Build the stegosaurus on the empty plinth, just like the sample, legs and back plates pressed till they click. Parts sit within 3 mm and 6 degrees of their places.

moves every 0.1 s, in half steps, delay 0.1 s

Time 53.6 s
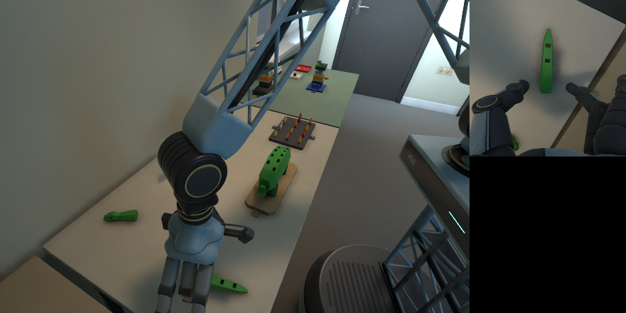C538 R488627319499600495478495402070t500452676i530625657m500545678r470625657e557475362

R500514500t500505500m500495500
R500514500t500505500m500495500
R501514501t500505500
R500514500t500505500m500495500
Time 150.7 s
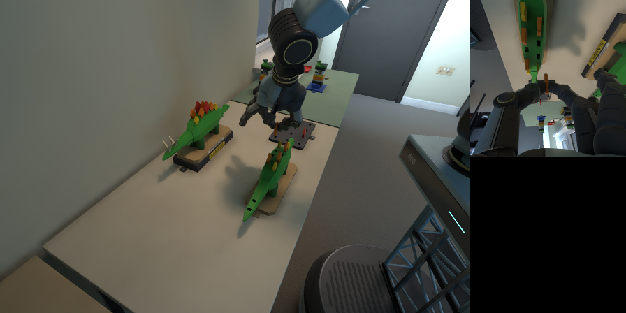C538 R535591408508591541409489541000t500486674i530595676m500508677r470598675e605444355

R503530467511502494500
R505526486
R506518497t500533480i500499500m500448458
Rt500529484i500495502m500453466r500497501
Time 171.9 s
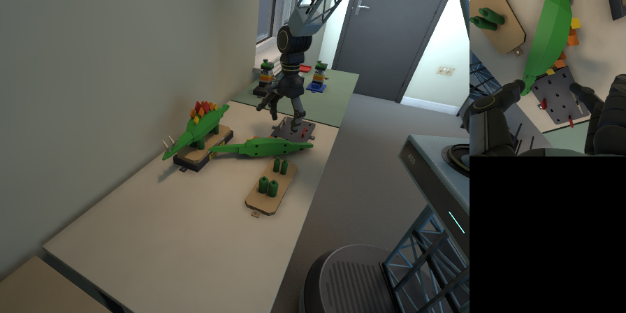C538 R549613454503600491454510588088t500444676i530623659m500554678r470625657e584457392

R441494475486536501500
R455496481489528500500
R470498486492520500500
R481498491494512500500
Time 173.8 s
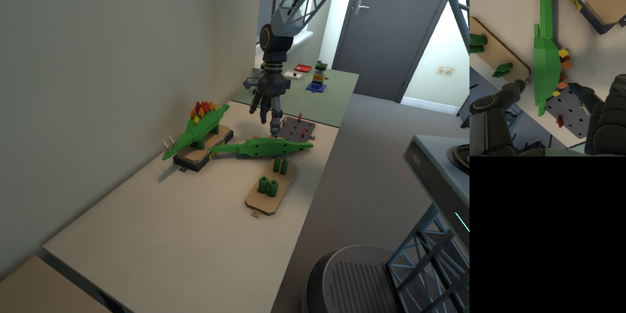C538 R536612448500598479481520596088t500444676i530623659m500554678r470625657e578464391

R477500501 B489500500
R477500501 B488500500
R475500504 B487500500
R475500504 B486500500
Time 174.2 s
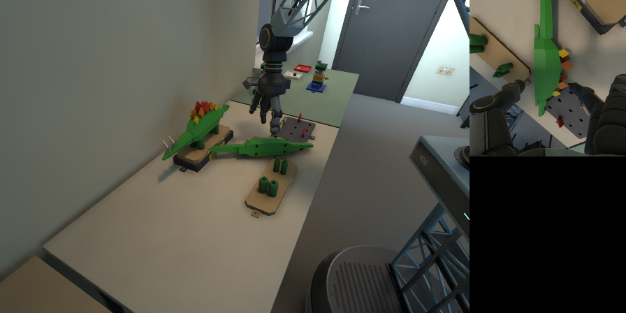C538 R536612448500598479481521596088t500444676i530623659m500554678r470625657e581465391

R472500504 B486500500
R470500503 B485500500
R469500504 B484500500
R469500504 B483500500
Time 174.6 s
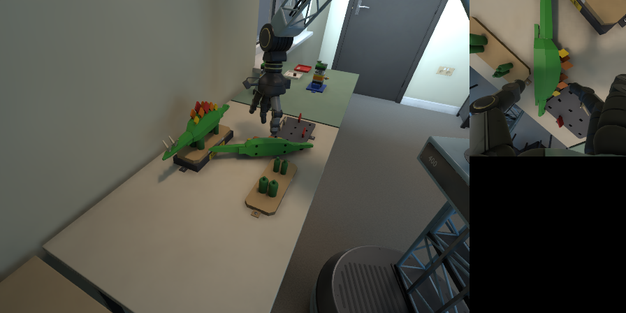C538 R536612448500598479481521596088t500444676i530623659m500554678r470625657e584468390

R468498506 B483500500
R465500503 B483500500
R465500503 B483500501
R465500503 B483500501
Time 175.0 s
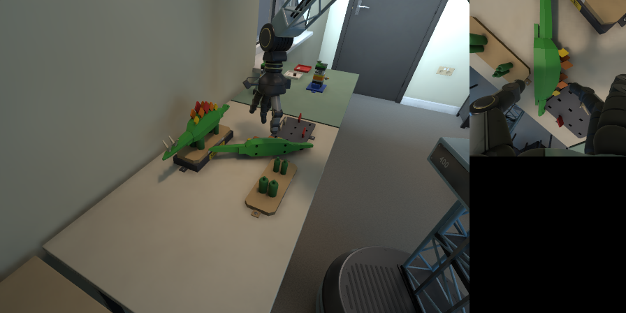C538 R536612449500598479481521596088t500444676i530623659m500554678r470625657e588471390

R466500504 B482500500
R466500504 B482500500
R465500503 B482500500
R465500503 B482500500
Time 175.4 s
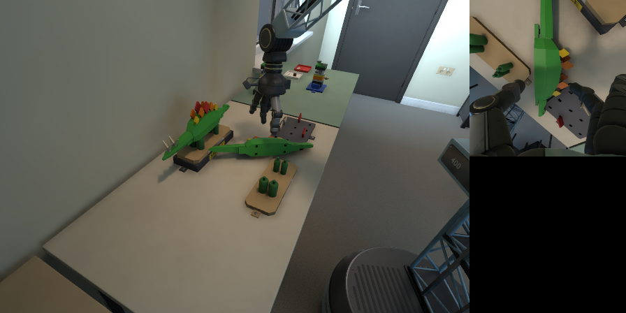C538 R536612448500598479481521596088t500444676i530623659m500554678r470625657e592474390

R465500503 B482500500
R466500504 B483500500
R466500504 B483500500
R466500504 B483500500
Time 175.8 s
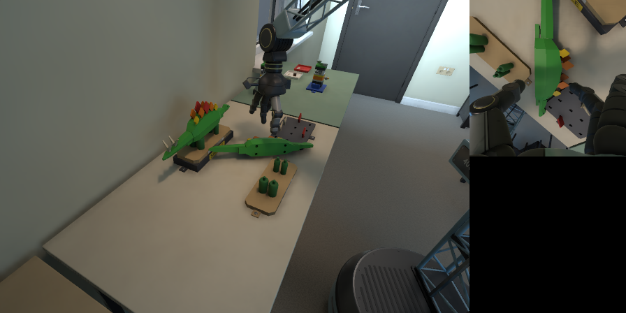C538 R536612448500598479480521596088t500444676i530623659m500554678r470625657e596477389

R469500504 B484500500
R470500503e484516496 B485500500
R470500503 B485500500
R473500502 B486500500
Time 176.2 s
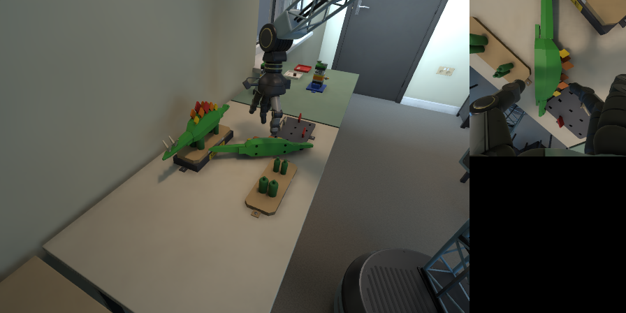C538 R536612448500598479480521596088t500444676i530623659m500554678r470625657e599481389

R475498504 B487500500
R476500502 B487500500
R477502501 B488500500
R480500504 B489500500
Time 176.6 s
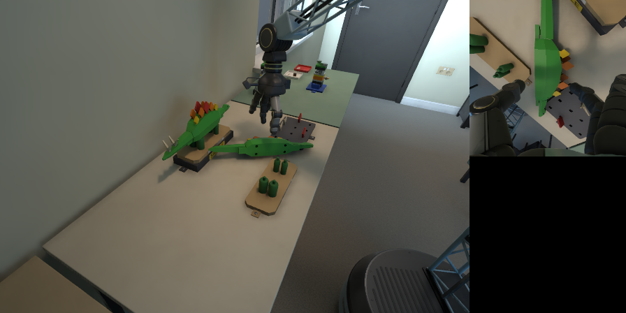C538 R536612448500598479481521596088t500444676i530623659m500554678r470625657e602484389

R480500504 B491500500
R483500501 B491500500
R486498501 B492500500
R489500500 B493500500
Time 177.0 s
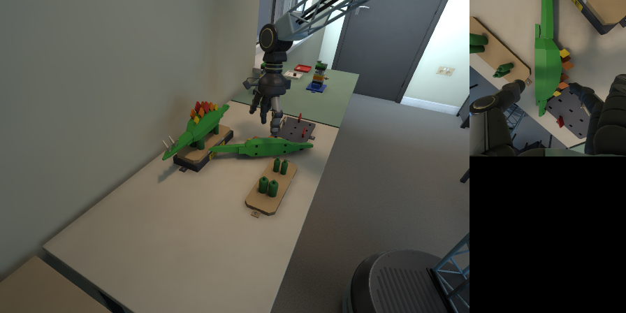C538 R536612448500598479480521596088t500444676i530623659m500554678r470625657e604487389

R490500502 B495500500
R490502502 B496500500
R494500500
R497500500 B498500500
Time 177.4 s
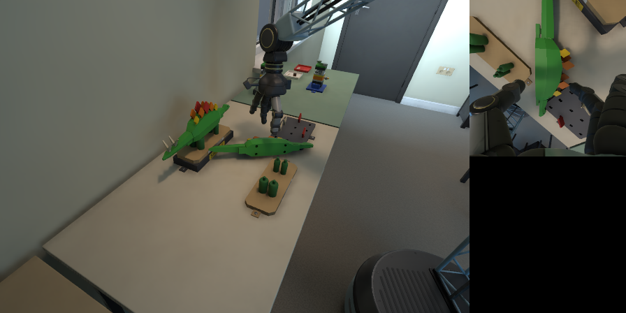C538 R536612448500598479480521596088t500444676i530623659m500554678r470625657e606488389

hold
hold
hold
hold
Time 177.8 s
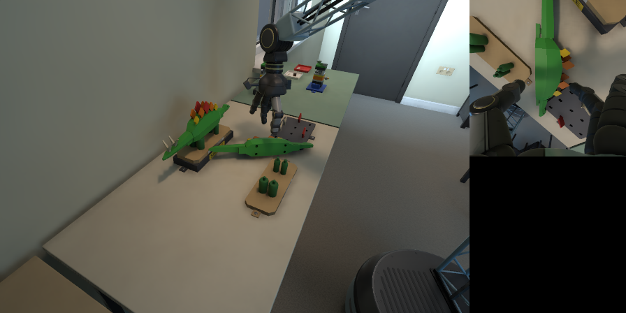C538 R536612448499598479480521596088t500444676i530623659m500554678r470625657e606488389

hold
R500508500
R499520499
R500532497499500501500
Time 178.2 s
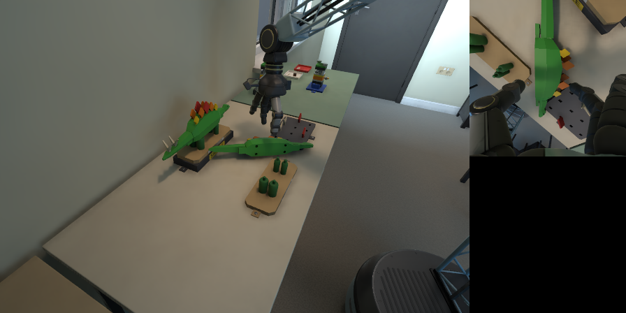C538 R536613448499598479480521596088t500444676i530623659m500554678r470625657e606488389

R500538494
R501540493
R498542490
R498540490
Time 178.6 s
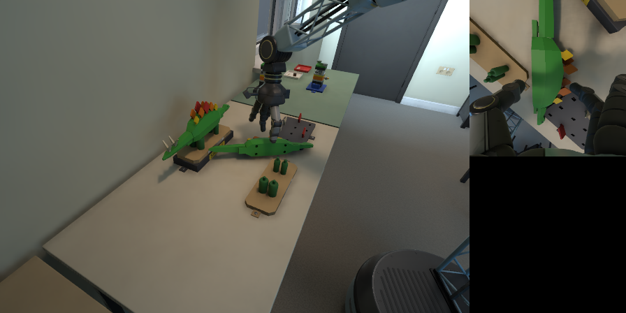C538 R536621447499598478480521596088t500444676i530623659m500554678r470625657e604491390

R500538492501502501500
R500530494
R501520496
hold
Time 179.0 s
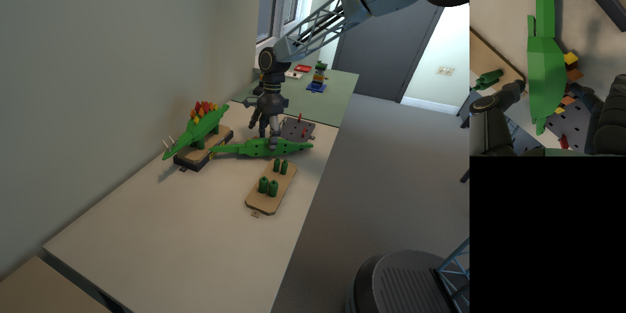C538 R536628445498598479481521596088t500444676i530623659m500554678r470625657e602495391

R501502499
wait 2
Rt500502500i500502498m500498500
Rt500505500m500495500
hold
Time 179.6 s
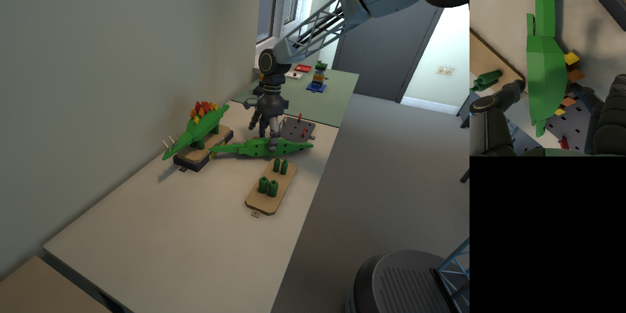C538 R536629445498598479481520596087t500444676i530623659m500554678r470625657e602495391

Rt500505500m500495500
Rt500505500m500495500
Rt500505500m500495500
Rt500505500m500495500
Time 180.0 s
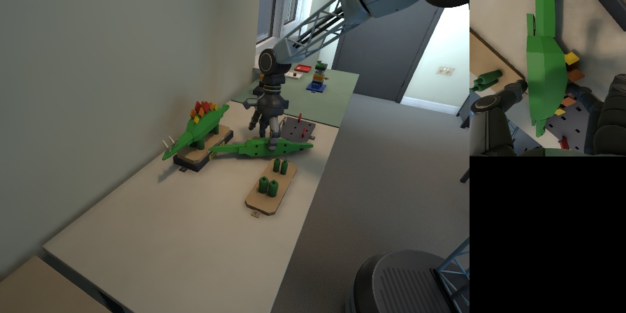C538 R536629445498598479481520596076t500449676i530622660m500548678r470625657e602495391

Rt500505500m500495500
Rt500505500m500495500
Rt500500499m500495500
Rt500507499i500502498m500489498r500499501
Rt500524495i500499500m500464490r500495504
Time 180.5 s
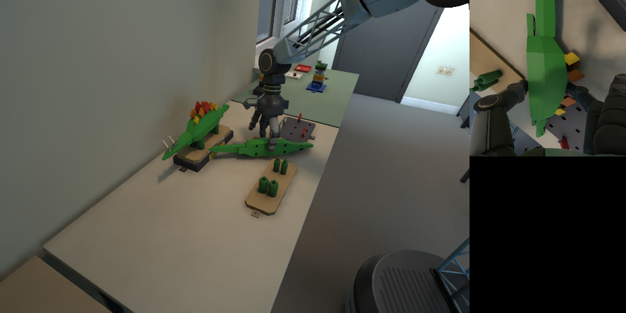C538 R536629445498598479481520596066t500453676i530622660m500543678r470625657e602495391

Rt500540488i500496503m500444476r500493506
Rt500545484i500493505m500439469r500492506
Rt500546483i500494504m500438468r500492506
Ri500496503r500492506
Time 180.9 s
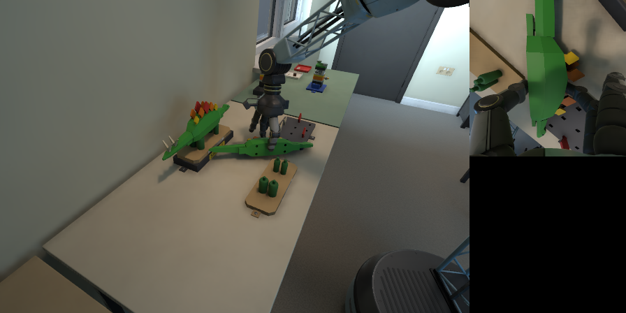C538 R536629445498598479481520596061t500456675i530612668m500540678r470617663e602495390

Rm500437468r500492505
Ri500501499r500492505
Rr500492505
Rr500492505
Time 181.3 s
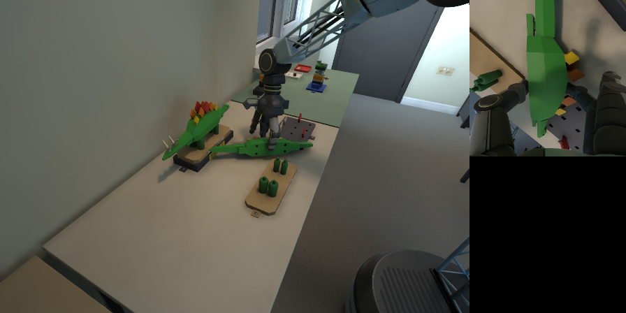C538 R536628445498598479481520596061t500456675i530607671m500540678r470608669e602495390

Rr500492504
Rr500492504
Rr500493504
hold
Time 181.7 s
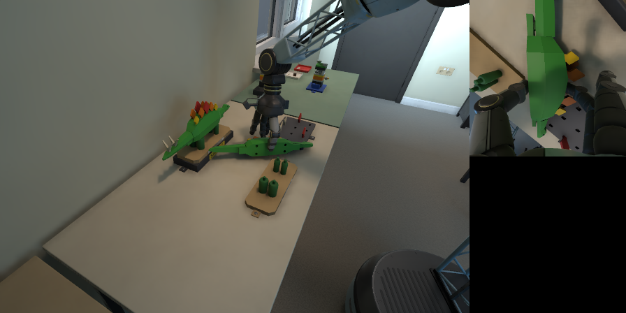C538 R536629445498598479481520596061t500456675i530603673m500540678r470598674e602495390

hold
R499494501
R499488501
R500480500
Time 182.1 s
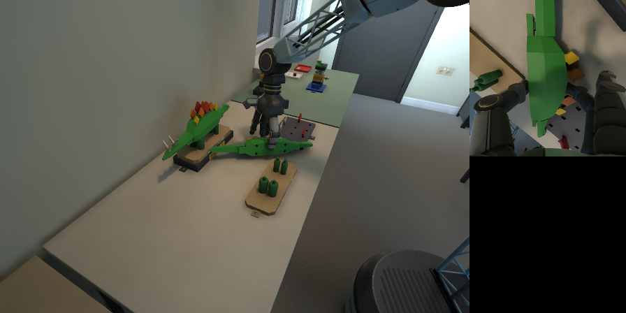C538 R536628445498598479481520596061t500457675i530603673m500540678r470595677e602495390

R501474499
R500466500501500501500
R500458500504500501500
R500450497514500502500
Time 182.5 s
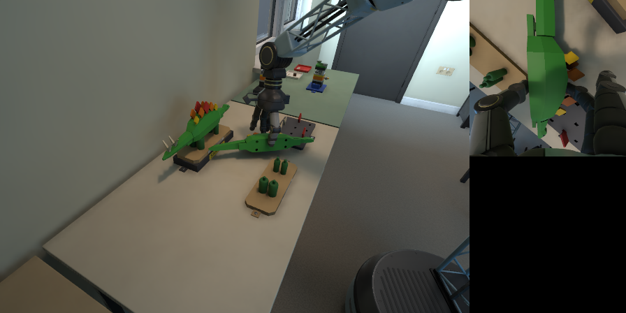C538 R536623445498598480481519596061t500457675i530603673m500540678r470595677e604492390

R500448497523500505500
R500452494526502505500
R501458496524502503500
R500470497519500504500
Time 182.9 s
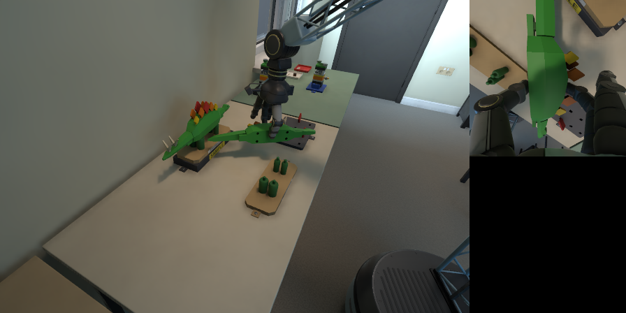C538 R536613445495600495482504598061t500457675i530603673m500540678r470595677e607483380

R499480499511500502500
R501492501506500500500
R501496501
hold
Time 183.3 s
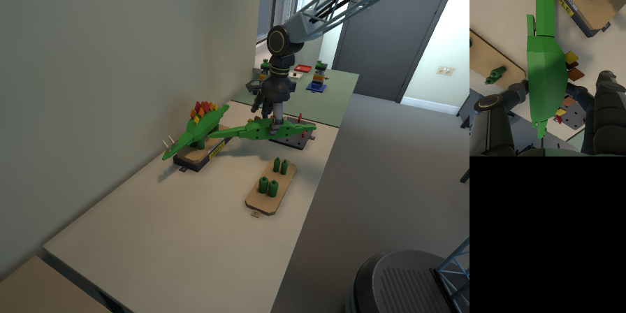C538 R536610445494600502482497598061t500457675i530603673m500540678r470595677e609480374

hold
hold
hold
hold
R500494497504500501500
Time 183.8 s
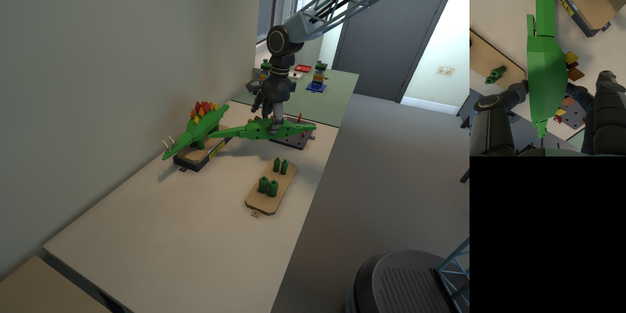C538 R536610445494600502482497598061t500457675i530603673m500540678r470595677e609480373

R501488493509498502500e503490470
R501478484517494505500e509480449
R502472480526492505500e519472433
R503466476533490506500e524468418
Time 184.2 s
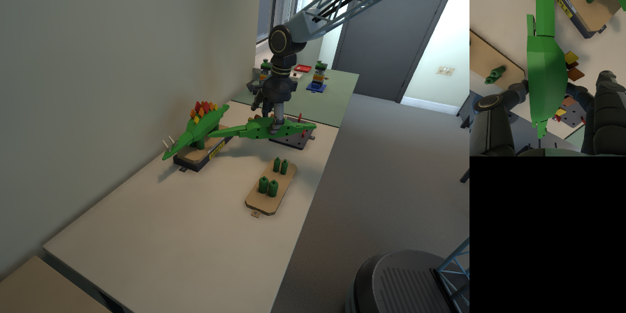C538 R536608444492599508480490597061t500457675i530603673m500540678r470595677e610478368

R505464472536488508500e526470407
R504466469537488510500e527474400
R504470466537486510500
R504476463536484511500
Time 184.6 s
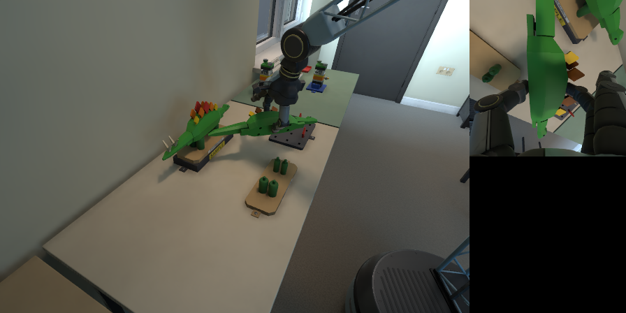C538 R536601439485594531474466590061t500457675i530603673m500540678r470595677e615471350

R507482460534482513500
R508488456534482513500
R507494454532480513500
R505500453530480514500
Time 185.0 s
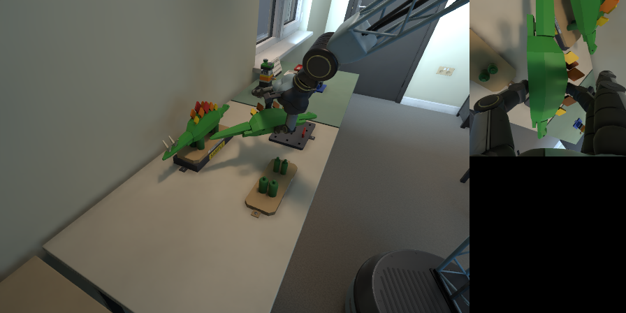C538 R537597432472582550468443576061t500457675i530603673m500540678r470595677e621470331

R508500456529478516500
R508500453530478517500
R508500453529478519500
R508502453528480520500
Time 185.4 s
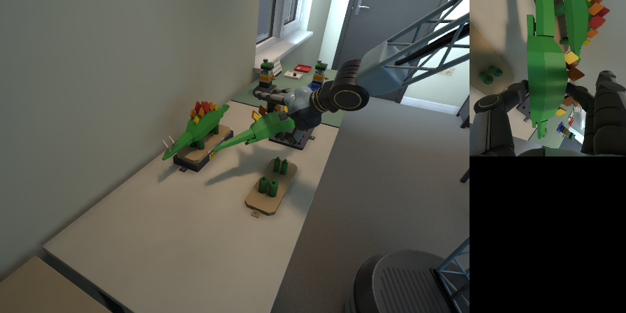C538 R538597422455566560465425556061t500457675i530603673m500540678r470595677e623474312

R508502456525480520500
R508502456524478522500
R508502456525478523500
R508504456524478525500
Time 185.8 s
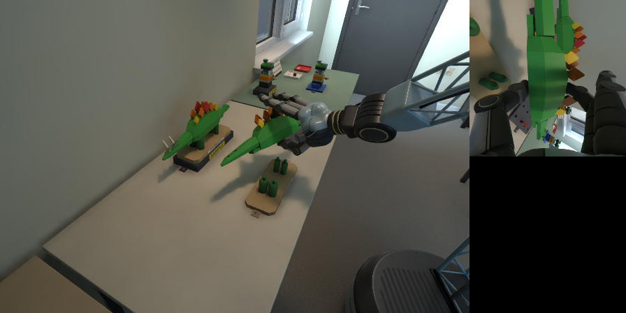C538 R540597413437547562470412536061t500457675i530603673m500540678r470595677e624484297

R508504456522478526500
R507506460521478527500
R507510460521478527500
R505520459519478526500
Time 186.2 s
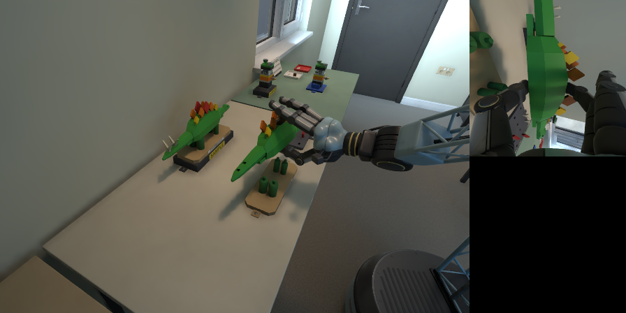C538 R541597404422524557482403517061t500457675i530603673m500540678r470595677e620500285

R504528463517480526500e466630460
R503540473512484522500e468628470
R504546481509488517500
R502546491506494511500
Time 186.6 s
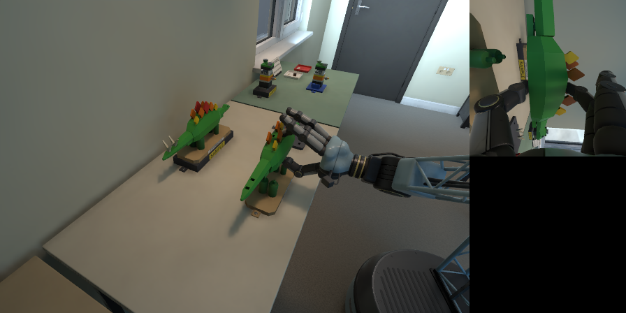C538 R542602396412503547498400504061t500457675i530603673m500540678r470595677e614524276

R501542496503496506500
R500530497
R501518501
hold
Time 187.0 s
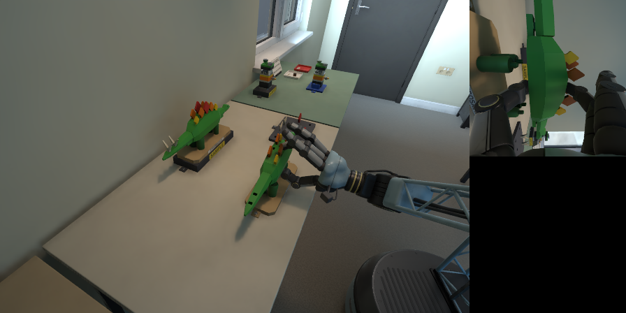C538 R542611394410497544503400501061t500457675i530603673m500540678r470595677e610538275

hold
R500498500
hold
hold
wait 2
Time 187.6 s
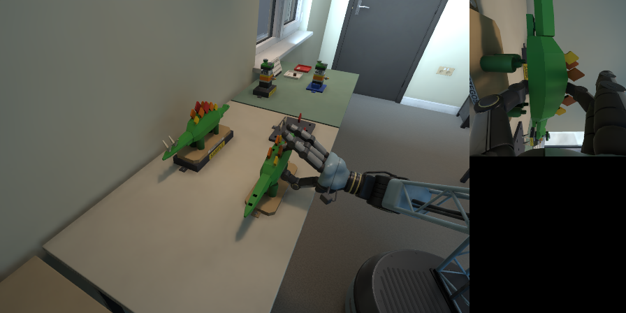C538 R542612395410498544503400501061t500457675i530603673m500540678r470595677e610538276

R500502503
R500506506501502501500
R500508508
R502508507
R502508504
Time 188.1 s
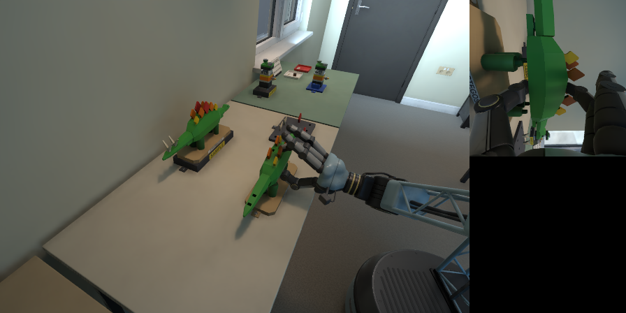C538 R542613396411497545503400500061t500457675i530603673m500540678r470595677e609540276

R501506501
R500504500
hold
hold
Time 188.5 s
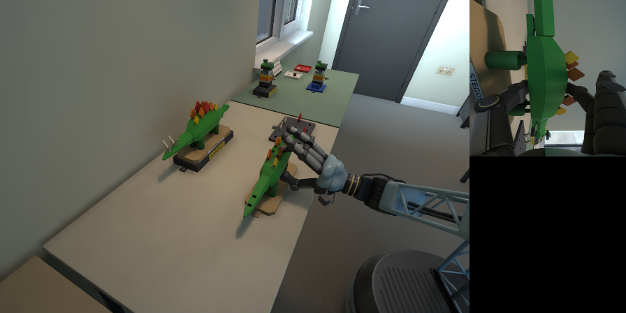C538 R542614396411497545503400500061t500457675i530603673m500540678r470595677e608541277

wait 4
R501498501500502500500
hold
R500502500
R500506500
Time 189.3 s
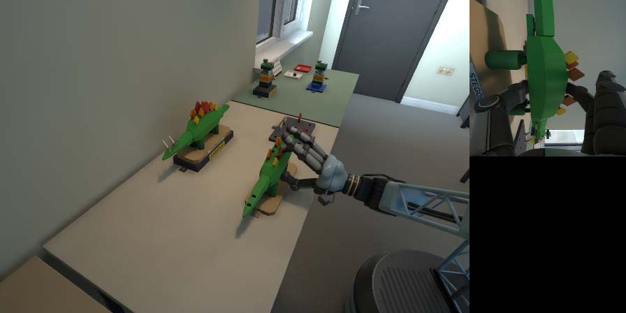C538 R542614396411497546503400500061t500457675i530603673m500540678r470595677e609541276

R500508500
R501508501
R501510501
R500510500
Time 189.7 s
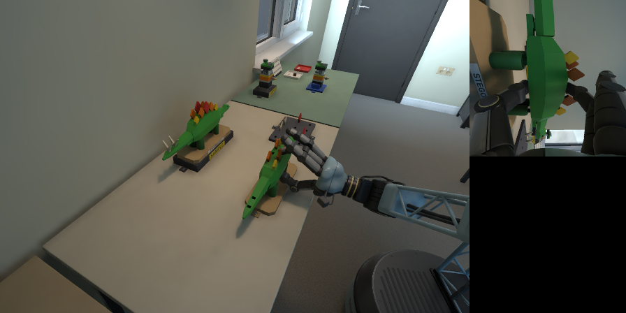C538 R542616396411497546503400500061t500457675i530603673m500540678r470595677e608542277

hold
hold
hold
hold
hold
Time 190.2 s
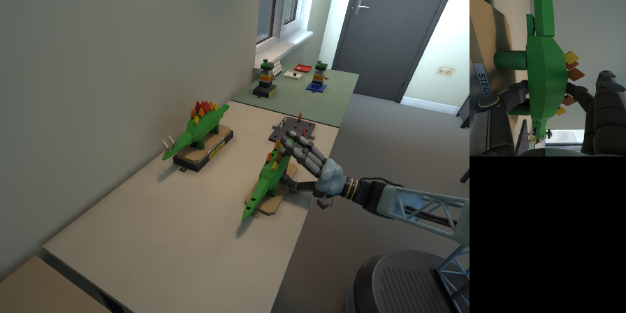C538 R542617396411497546503400500061t500457675i530603673m500540678r470595677e608544277

R501500501t500523495i500503498m500464489
Rt500499500i500501500m500499500
R500502500m500500501
R500500500m500501500
Rt500501500
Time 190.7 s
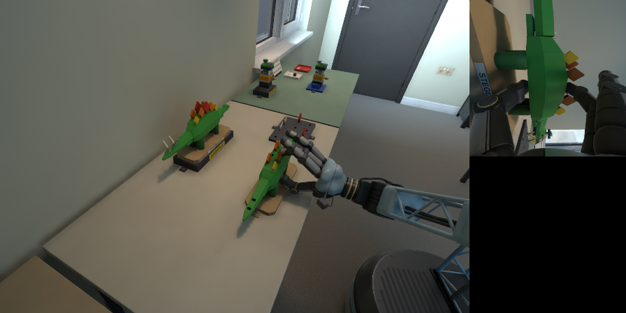C538 R542618396411497546503400500065t500454675i530603673m500542679r470595677e608544277

Rt500499500m500500499r500502499
Rt500496500i500503498m500505500r500505497
Rt500493500i500512492m500508499r500517491
Ri500513491m500507500r500519489
Rt500497501i500511492m500503500r500518489
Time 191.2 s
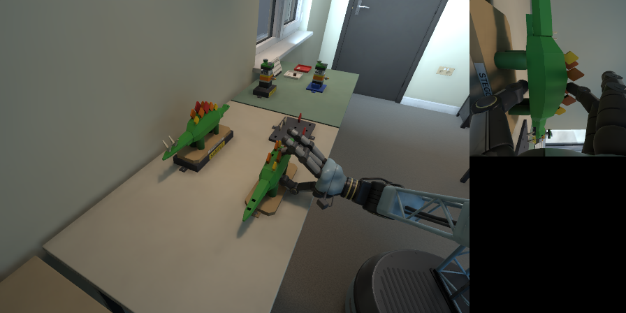C538 R542618396411497546503400500075t500450675i530610669m500548678r470605671e608544277

Ri500507495r500512491
Rt500501500m500499500r500510492
Rt500501500i500505496r500507494
Ri500507494
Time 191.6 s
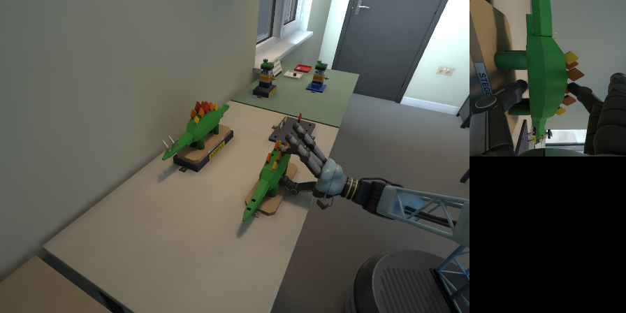C538 R542618396411497546503400500079t500448676i530618663m500550678r470621660e608544277

Rr500502498
hold
Rr500502498
Rr500503497
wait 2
R504500498
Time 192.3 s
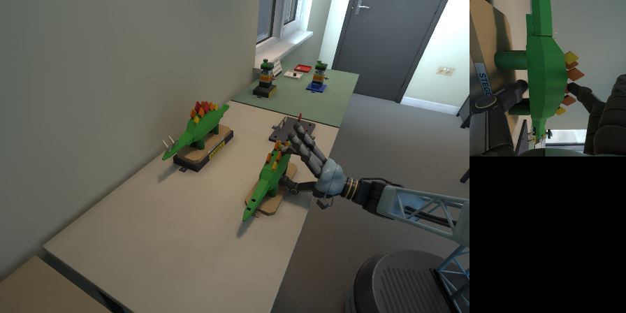C538 R542618396411497546503400500078t500448676i530624657m500549678r470622659e608544277

R512500492e508506491
R522500488e513504482
R532500483
R538498483
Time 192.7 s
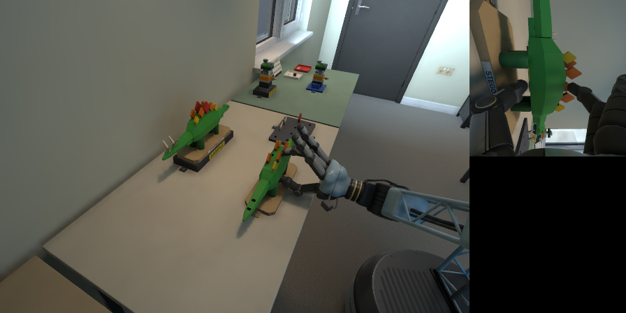C538 R545618394411497546503400500078t500448676i530624657m500549678r470622659e609545275

R539496481
R540490480
R543486480
R539484481
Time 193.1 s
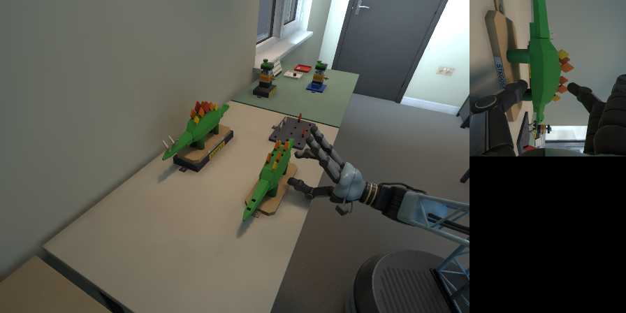C538 R554616390411497546503400500078t500448676i530624657m500549678r470622659e613543271

R526488486
R512494492
R506498497
Re504506496
